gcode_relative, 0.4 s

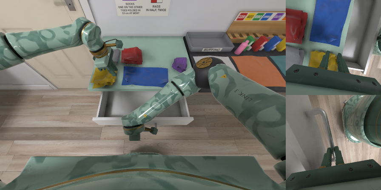R 291 36 674, 8 0 -100, -100 -1 -8, 12. L 548 144 850, 4 -22 -97, -100 4 -5, 25. Base. Head 0 60. Camera 168 0 1272, 50 0 -87, 0 -100 0

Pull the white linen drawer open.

T1 G91 G1 X-5.8 Y0.0 Z0.1 A0.0 B0.4 C0.4 S9.4
